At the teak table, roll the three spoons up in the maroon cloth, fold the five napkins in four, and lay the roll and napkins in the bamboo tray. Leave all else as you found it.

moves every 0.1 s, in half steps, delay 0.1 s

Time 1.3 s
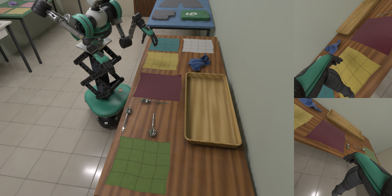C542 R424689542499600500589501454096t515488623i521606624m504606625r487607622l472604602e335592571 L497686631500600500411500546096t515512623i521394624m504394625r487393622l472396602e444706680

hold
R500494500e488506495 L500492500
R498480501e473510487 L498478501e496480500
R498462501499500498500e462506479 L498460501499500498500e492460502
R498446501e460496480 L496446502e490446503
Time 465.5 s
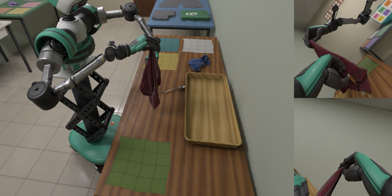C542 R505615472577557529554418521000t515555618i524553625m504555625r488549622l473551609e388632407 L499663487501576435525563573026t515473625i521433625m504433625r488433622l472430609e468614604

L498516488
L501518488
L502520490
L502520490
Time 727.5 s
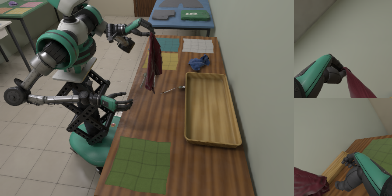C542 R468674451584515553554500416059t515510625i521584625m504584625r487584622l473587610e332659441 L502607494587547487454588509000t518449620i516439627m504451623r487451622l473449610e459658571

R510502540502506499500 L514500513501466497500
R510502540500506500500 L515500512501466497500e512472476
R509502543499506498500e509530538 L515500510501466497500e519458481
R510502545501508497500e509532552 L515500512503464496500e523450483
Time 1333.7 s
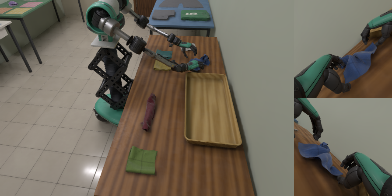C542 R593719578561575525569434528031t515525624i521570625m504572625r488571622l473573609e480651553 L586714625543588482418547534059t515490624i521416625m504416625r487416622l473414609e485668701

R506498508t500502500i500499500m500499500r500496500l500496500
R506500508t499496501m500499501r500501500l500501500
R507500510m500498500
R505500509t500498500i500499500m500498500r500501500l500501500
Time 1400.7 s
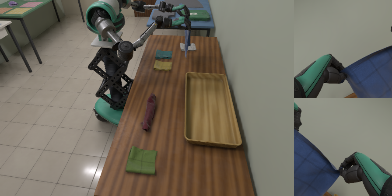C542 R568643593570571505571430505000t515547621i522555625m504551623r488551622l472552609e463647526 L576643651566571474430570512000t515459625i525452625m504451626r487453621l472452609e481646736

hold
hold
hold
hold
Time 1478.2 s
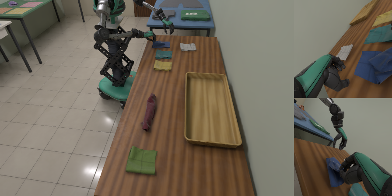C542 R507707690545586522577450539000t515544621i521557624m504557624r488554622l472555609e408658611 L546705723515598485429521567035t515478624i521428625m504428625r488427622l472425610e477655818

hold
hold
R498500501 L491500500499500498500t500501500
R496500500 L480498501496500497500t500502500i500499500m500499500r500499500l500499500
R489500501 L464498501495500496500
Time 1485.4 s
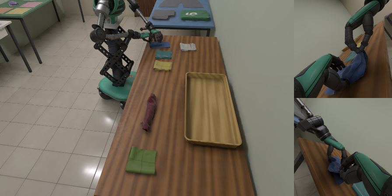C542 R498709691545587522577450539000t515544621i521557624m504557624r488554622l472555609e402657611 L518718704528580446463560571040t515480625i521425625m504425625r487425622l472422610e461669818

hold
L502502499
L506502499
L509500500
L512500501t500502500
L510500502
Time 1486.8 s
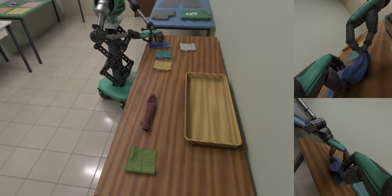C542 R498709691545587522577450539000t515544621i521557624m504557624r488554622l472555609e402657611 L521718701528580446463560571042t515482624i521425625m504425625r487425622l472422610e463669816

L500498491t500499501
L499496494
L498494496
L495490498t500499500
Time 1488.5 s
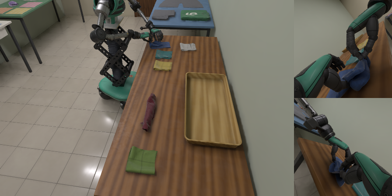C542 R498710691545587522577450539000t515544621i521557624m504557624r488554622l472555609e402657611 L519714700528580447463560571041t515481624i521425625m504425625r487425622l472422610e464668817

L491498523503496501500
L491498525503496501500
L490496523504494503500
L489498522504494503500
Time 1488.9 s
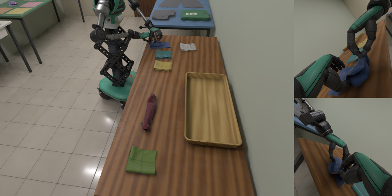C542 R498709691545587522577450539000t515544621i521557624m504557624r488554622l472555609e402657611 L517713705529581449461558571041t515481624i521425625m504425625r487425622l472422610e462667821

L489500517504492503500
L488502515505492504500t500501500i500499500m500499500r500499500
L487504514507488505500
L485504515510486506500l500499500e490498507
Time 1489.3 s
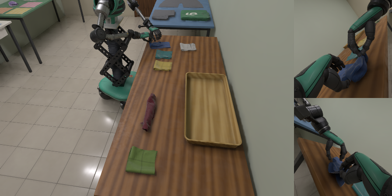C542 R498709691545587522577450539000t515544621i521557624m504557624r488554622l472555609e402657611 L515714709529583453455555570042t515481624i521425625m504425625r487424622l472422610e458666823

L485506515510484506500e489500506
L487506514510484506500t500501500i500499500m500499500
L486508512508486507500
L487506509508488507500i500499500r500499500l501499500
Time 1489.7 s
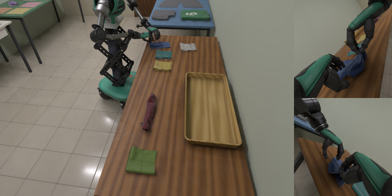C542 R498709691545587522577450539000t515544621i521557624m504557624r488554622l472555609e402657611 L512715712530588462445548568043t515482624i521424625m504424625r487424622l472422610e456667825

L492504506507490505500
L495502503505492502500
L496502502503496501500
hold
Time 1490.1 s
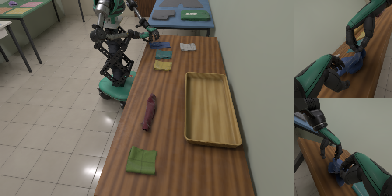C542 R498710691545587522577450539000t515544621i521557624m504557624r488554622l472555609e402657611 L510716713530590468439544566044t515483624i521423625m504423625r487423622l473421610e455668824

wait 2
L502500495t500499500i500501500m500501500r500501500l500501500
L502498486500502500500t500498500i500502500m500502500r500502500
L501498477501504502500t501495500l500502500
L501498472502504504500t500498500i500502500m500502500r500502500l500500499
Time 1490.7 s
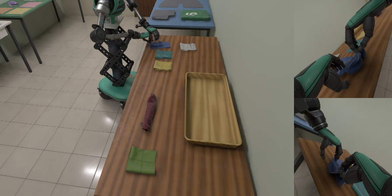C542 R498709691545587522577450539000t515544621i521557624m504557624r488554622l472555609e402657611 L511716712529590468440544567043t515482624i521424625m504424625r487424622l473421610e455668823

L502498474504504503500t500497500l500502500
L501498479504504503500t500501500i500501500m500501500
L500502487505502504500
L500504496508500507500t500501500l500501500
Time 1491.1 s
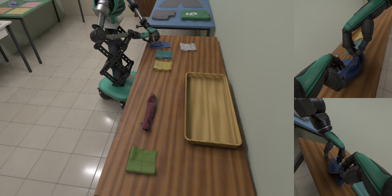C542 R498710691545587522577450539000t515544621i521557624m504557624r488554622l472555609e402657611 L511716707527591469441541569038t515479624i521426625m504426625r487426622l473423609e459669820

L501506497512500510500
L501508497512500510500
L503510496513500511500
L500512500513500511500
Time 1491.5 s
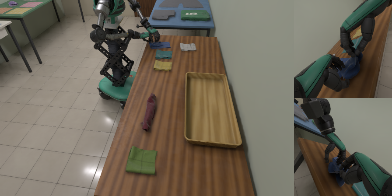C542 R498709691545587522577450539000t515544621i521557624m504557624r488554622l472555609e402657611 L511717706522594475439533572039t515480624i521426625m504426625r487426622l473424609e463668818

L502508499511500508500
L499508498507500505500t500498500i500502500m500502500r500503500l500502500
L499506498t500496500r500506500l500506500
Lt500498500m500502500r500502500l500501500
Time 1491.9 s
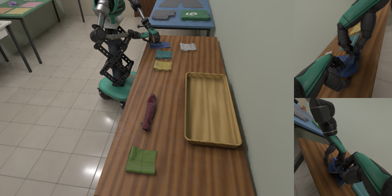C542 R498710691545587522577450539000t515544621i521557624m504557624r488554622l472555609e402657611 L511720706516597482437524574038t515480624i521427625m504427625r487426622l473424609e467667815

Lt500495499i500502500m500502500r500504500l500505500
L501500502t500498500i500502500m500503500r500500499l500501500
Lt500497500i500501500m500501500r500504500l500504500
Lt501492498i500504499m500502499r500504500l500503500
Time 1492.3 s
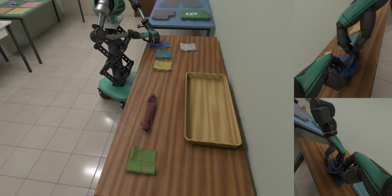C542 R498709691545587522577450539000t515544621i521557624m504557624r488554622l472555609e402657611 L511720706515597482437524574030t515475624i521430625m504430625r487431622l473429609e467667815

L500502500t501485497i500508499m500504499l500504500
Lt501484496i500509499m500505499r500503500
Li500506499l500502500
L502500499t500496499i500504499m500504500r500503500l500503500
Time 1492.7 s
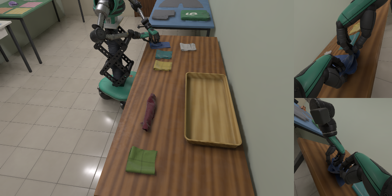C542 R498709691545587522577450539000t515544621i521557624m504557624r488554622l472555609e402657611 L511721706515597482437524574010t516461621i521437624m504434624r488435622l473433609e467667815

Lt500498500i500503499m500503500r500504500l500504500
Lt500501501i500502500
L500500500t500503501i500500501r500503500l500503500
Lt500499500i500502500m500502500r500503500l500502500
L501502502l500502500
Lt500494498i500504499m500503499
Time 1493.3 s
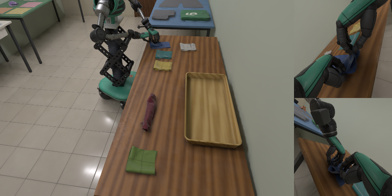C542 R498709691545587522577450539000t515544621i521557624m504557624r488554622l472555609e402657611 L511721706515597482437524574006t516460621i521440624m504438624r488440622l472438609e467667815

Lt500494498i500504499m500503499r500501500l500502500
L500500500t500494498r500501500
Lm500502500
Li499505499m500502500r500501500l500501500
L500500500t501494498r500501500l500501500
Lr500502500
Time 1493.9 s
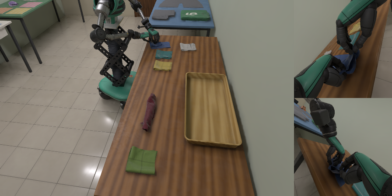C542 R498710691545587522577450539000t515544621i521557624m504557624r488554622l472555609e402657611 L511721706515597482437524574000t516456621i521442624m504442624r488443622l472441609e467667815

Li500506498m500502500l500501500
L502500499t501493498l500502500
Lr500501500
Lm500502499
Lt501492497i500507498r500501500l500501500
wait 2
Lm500502499r500501500
L498498501
L497496504497500499500
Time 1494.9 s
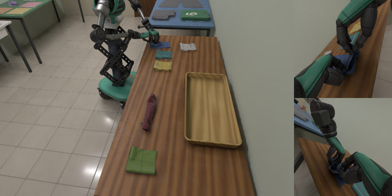C542 R498709691545587522577450539000t515544621i521557624m504557624r488554622l472555609e402657611 L511721706515597482437524574000t516456621i522442625m504443624r488446622l472444609e467667815

L494492505495498496500
L491486509493498495500
L489484508492498493500
L489482510492496493500
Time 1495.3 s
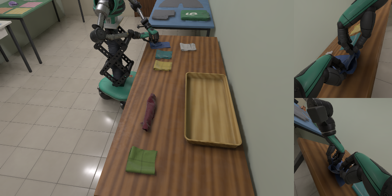C542 R498710691545587522577450539000t515544621i521557624m504557624r488554622l472555609e402657611 L510720707518596480437527573000t516456621i522442625m504444624r488446622l472444609e465667817

L491486509494496492500
L492488506495498494500
hold
L498498501
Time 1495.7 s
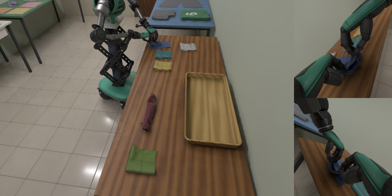C542 R498709691545587522577450539000t515544621i521557624m504557624r488554622l472555609e402657611 L509717709523594475437534570000t516456621i522442625m504444624r488446622l472444609e461668820

hold
hold
R498500501 L497496504498498501500
R496500502 L494494505497498499500
R493500504 L489492506496498497500
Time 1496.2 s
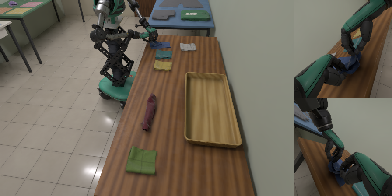C542 R498710691545587522577450539000t515544621i521557624m504557624r488554622l472555609e402657611 L508716709523594474436534569000t516456621i522442625m504444624r488446622l472444609e460668820

R490500507 L486490507498498496500
R489502508 L481486510496498497500e488496515
R489504508500498500500 L480486513495498496500e485494519
R487504509 L476488515495498496500
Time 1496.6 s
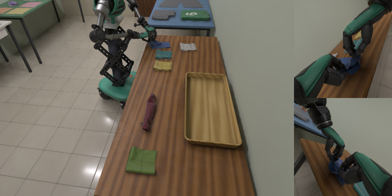C542 R496710692545587522577450539000t515544621i521557624m504557624r488554622l472555609e400658612 L505714711525593473436537567000t516456621i522442625m504444624r488446622l472444609e457668822

R487502509 L477488512495498496500
R486502507 L477490512495498496500
R488504506500498500500 L478492509495498496500
R488506506 L478498509i499508497
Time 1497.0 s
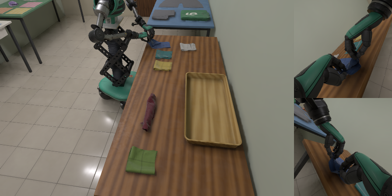C542 R493711694545587522577450540000t515544621i521557624m504557624r488554622l472555609e399658613 L501711713529591470436542565000t516455621i522442625m504444624r488446622l472444609e453667826

R489506506 L480502508498500496500
R489506506 L480506508495500496500
R489508506500498500500 L478506509495500496500
R489510506 L475510508495500496500
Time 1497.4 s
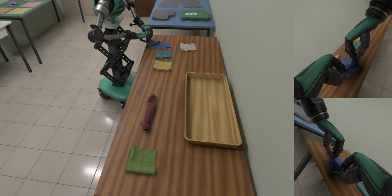C542 R491712695544587523577450540000t515544621i521557624m504557624r488554622l472555609e397659614 L497712715531589468437545564000t516455621i521442625m504444624r488446622l472444609e448667828

R488510504 L475510508
R488510504 L477512508496500497500
R488508504 L479510507496500497500
R491508505500498500500 L480510506498500496500
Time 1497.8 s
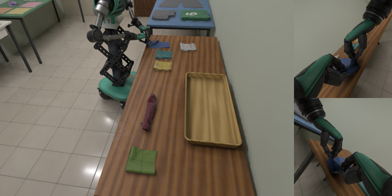C542 R489714696544587523576450541000t515544621i521557624m504557624r488554622l472555609e395659615 L492714716533588465438548563000t516455621i521442625m504444624r488446622l472444609e442667830

R493508504 L482508505498500496500
R496506502 L488506504
L495504503
R498500501 L498502501
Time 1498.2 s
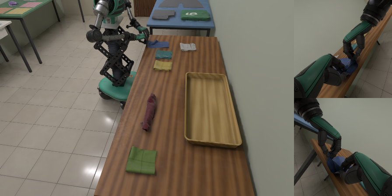C542 R488715696544587524576450541000t515544621i521557624m504557624r488554622l472555609e393660616 L489715717535587465439550562000t516455621i521442625m504444624r488446622l472444609e438667831

hold
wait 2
R499500498 L498500501499500498500
R497502499 L494500501
L489502501
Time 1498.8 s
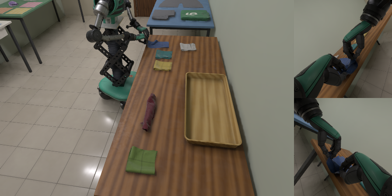C542 R488715696544587524576450541000t515544621i521557624m504557624r488554622l472555609e393660616 L489716717535587464439550562000t516455621i521442625m504444624r488446622l472444609e438667831

R496504500501500497500 L485504501497500499500
R495504498 L482506500
R493506499 L480508501
R495506498501500497500 L479508502499500498500e488498502
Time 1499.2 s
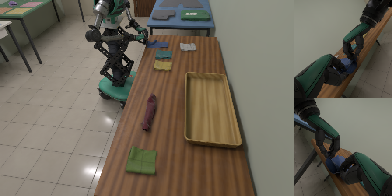C542 R487716696545586524575449541000t515544621i521557624m504557624r488554622l472555609e391661617 L486716717536586463440551561000t516455621i521442625m504444624r488446622l472444609e435668831

R493508499e485504510 L479508502
R494506501 L480506501499500498500
R496504500502500499500 L482506500
R497502499 L489504501497500499500
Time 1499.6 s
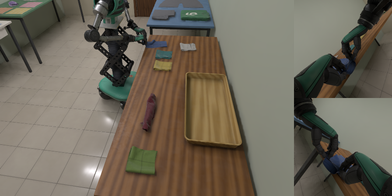C542 R486718696546585525575448541000t515544621i521557624m504557624r488554622l472555609e388661619 L482718718536585463440552561000t516455621i521442625m504444624r488446622l472444609e432668831

L492504502
R500500500
R500500500
L500500500
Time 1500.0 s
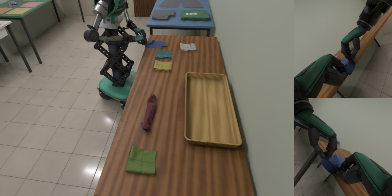C542 R485718696546585525575447541000t515545621i521557624m504557624r488554622l472555609e387661620 L480719718537585462440553560000t516455621i521442625m504444624r488446622l472444609e430668831

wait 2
Lt501495498i499507498m500502500
Lt501496499i499506498m500501500
Lt500497499i499505498r500499500
Lt500503501i500502499m500498501r500496500l500497500
Lt500510502i500498500m500495501r500493500l500493500
Lt500512503i500497501m500495501r500493500
Ll500495500
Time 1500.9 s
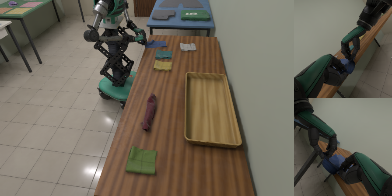C542 R485718696546585525575447541000t515545621i521557624m504557624r488554622l472555609e387661620 L480719718537585462440553560002t516459622i521442625m504442625r488443622l472441609e430668831

hold
Lt500505500i500496500m500496500r500496500l500495500
hold
hold
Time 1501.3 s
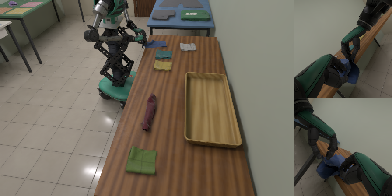C542 R485718696546585525575447541000t515545621i521557624m504557624r488554622l472555609e387661620 L480719718537585462440553560015t515468625i521438626m504438625r488438622l472436609e430668831

hold
Lt500504500i500496500m500496500r500496500l501497500
hold
Ll500497500
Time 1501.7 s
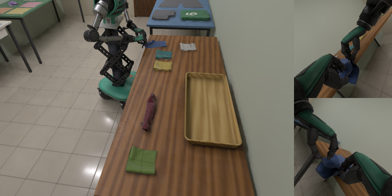C542 R485718696546585525575447541000t515545621i521557624m504557624r488554622l472555609e387661620 L480719718537585462440553560022t515472624i521435626m504435625r488434622l472432609e430668831

hold
Lt500504500i500496500m500496500r500496500l500496500
hold
hold
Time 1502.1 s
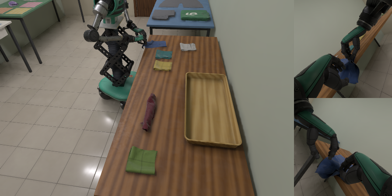C542 R485718696546585525575447541000t515545621i521557624m504557624r488554622l472555609e387661620 L480719718537585462440553560030t515475624i521431626m504431625r488431622l472428609e430668831

hold
L499498503l500499500
L498498505
L500498513t500501500m500499500r500499500l500499500
L501498520503500501500
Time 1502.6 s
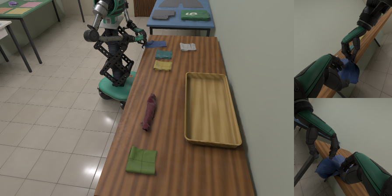C542 R485718696546585525575447541000t515545621i521557624m504557624r488554622l472555609e387661620 L480718718537585462440553560036t515478624i521428626m504428625r487428622l473425609e430667832

L502496526504500503500t500501500i500499500l500499500
L502494530504500503500t500501500
L501494533504500503500t500501500i500499500m500499500r500499500l500499500
L500494534504500503500t500501500
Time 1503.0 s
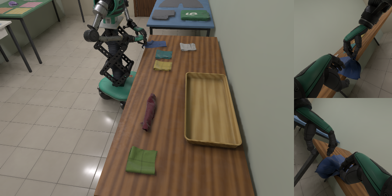C542 R485718696546585525575447541000t515545621i521557624m504557624r488554622l472555609e387661620 L480718723536586464440551561037t515479624i521427626m504427625r487427622l473425609e431663835

L501492531505500504500t500501500i500499500r500499500l500499500
L501492529505500504500t500501500
L506488524505500504500t500502500i500498500m500499500r500499500l500498500
L509484522505500506500
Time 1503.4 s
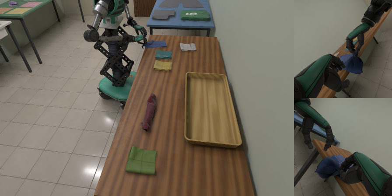C542 R485718696546585525575447541000t515545621i521557624m504557624r488554622l472555609e387661620 L480716730533588466438548563039t515480624i521426626m504426625r487426622l473424610e432657840

L515476519505500506500m500498500r500498500
L518468518508500507500
L521462514509500509500t500501500i500499500l500499500
L520460512509500509500
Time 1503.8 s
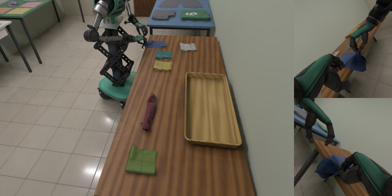C542 R485718696546585525575447541000t515545621i521557624m504557624r488554622l472555609e387661620 L483712734530591470436542565042t515481624i521425626m503424625r487424622l473422610e436651843

L518468509508500507500t500502500i500499500m501499500r500499500l500499500
L514476506505500506500
L509486504m500499500
L504494503501500502500
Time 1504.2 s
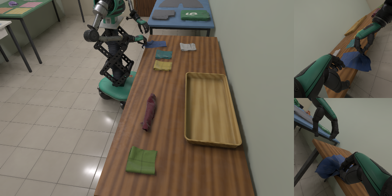C542 R485718696546585525575447541000t515545621i521557624m504557624r488554622l472555609e387661620 L486706736524594475434535567045t515483624i521424626m504423625r487423622l472421610e442646845

hold
hold
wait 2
L509498495503500501500t500501500i500498500m500499500r500498500l500498500
L517496489504498503500t500502500i500497500m500498500r500497500l500497500
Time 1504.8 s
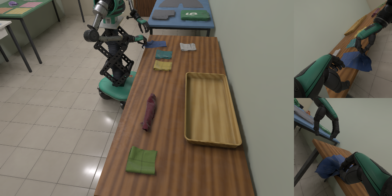C542 R485718696546585525575447541000t515545621i521557624m504557624r488554622l472555609e387661620 L486705736524594475434534567045t515483624i521424626m504423625r487423622l472421610e442645846

L531496477505498504500t500503500m500497500l500497500
L544496468508498507500i500498500
L556494460509498509500t501503500i500497500m500497500r500498500l500497500
L562494454510498511500r500498500e561544448
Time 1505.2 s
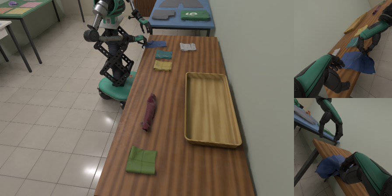C542 R485718696546585525575447541000t515545621i521557624m504557624r488554622l472555609e387661620 L492705733521595479432530567050t514486624i521421626m504420625r487420622l472418610e446651842

L564494451510498511500t500503500i500497500m500497500r500497500l500497500
L566494450510498511500
L561496452510498511500t500503500i500497500m500497500r500497500l500498500
L557496454509498509500
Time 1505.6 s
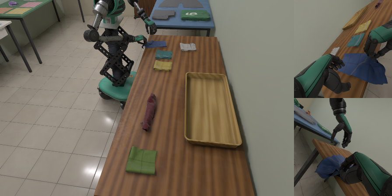C542 R485718696546585525575447541000t515545621i521557624m504557624r488554622l472555609e387661620 L504704723514598486430520568056t515489624i521418626m504417625r487417622l472415610e459660830

L552502457509498509500
L548512457509498509500
L548522457509498509500
L547532455509498509500
